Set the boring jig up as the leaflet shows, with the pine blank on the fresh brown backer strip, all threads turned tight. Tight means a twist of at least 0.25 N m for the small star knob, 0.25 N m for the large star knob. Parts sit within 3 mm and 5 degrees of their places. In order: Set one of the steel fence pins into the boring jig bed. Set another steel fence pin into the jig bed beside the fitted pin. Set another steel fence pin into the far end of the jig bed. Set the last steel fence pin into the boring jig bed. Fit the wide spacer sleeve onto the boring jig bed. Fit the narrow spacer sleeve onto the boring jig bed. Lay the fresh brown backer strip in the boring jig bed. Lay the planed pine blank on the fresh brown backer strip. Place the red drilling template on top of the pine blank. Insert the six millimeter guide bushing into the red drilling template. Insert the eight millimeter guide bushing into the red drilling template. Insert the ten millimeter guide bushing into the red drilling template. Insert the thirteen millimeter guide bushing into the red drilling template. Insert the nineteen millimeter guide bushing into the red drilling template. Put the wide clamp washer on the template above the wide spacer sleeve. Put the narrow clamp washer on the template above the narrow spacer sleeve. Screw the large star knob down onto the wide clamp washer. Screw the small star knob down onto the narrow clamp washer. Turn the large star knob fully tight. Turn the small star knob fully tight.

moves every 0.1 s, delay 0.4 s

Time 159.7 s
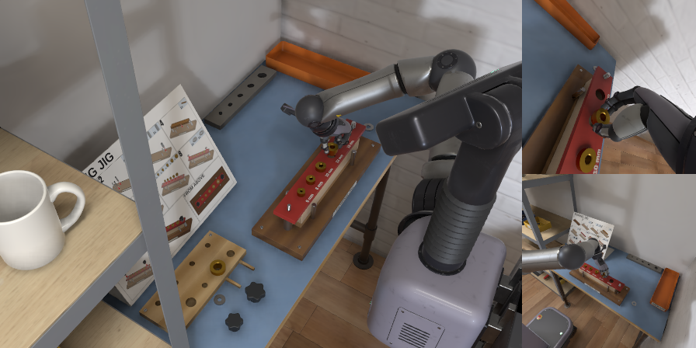C548 R549749496500600500579500561024t513520605i521557605m506557605r492536548e597672470

R500505499
R500504499
Rt500508498
hold
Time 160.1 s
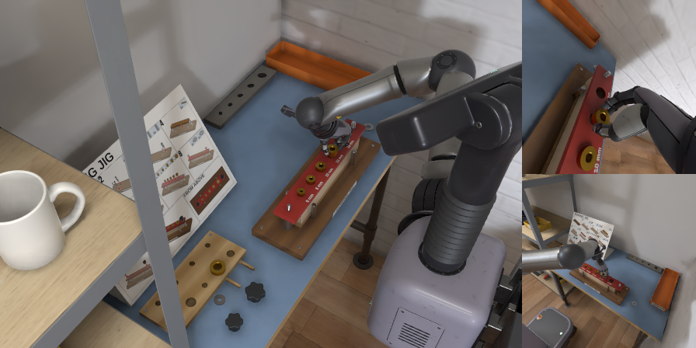C548 R549750496500600500579500561024t513520605i521557605m506557605r492536548e596672470

hold
R500502498
R500505498
R499505499
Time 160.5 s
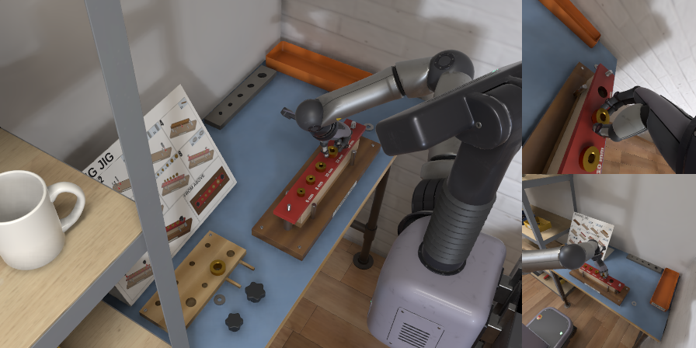C548 R549751496500600500579500561024t513520604i521557605m506557605r492536548e596672470

hold
hold
hold
Rt500505499i499496499
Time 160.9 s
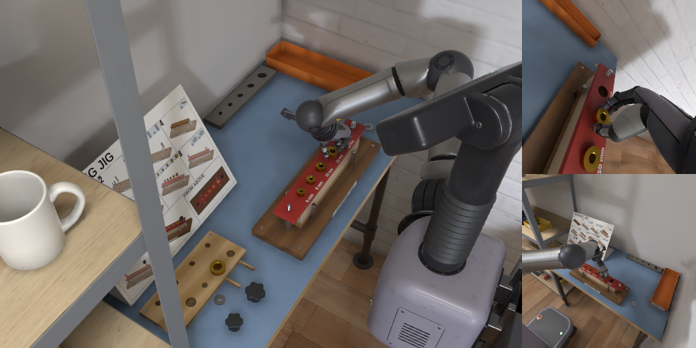C548 R549752496500600500579500561024t513521604i521557606m506557605r492536548e595673470

R500499499t500502500i500499500m500499500
Rt500499500i500501500m500501500
R500496498t500498500i500502500m500502500
R499486497t500497500i500503500m500504500
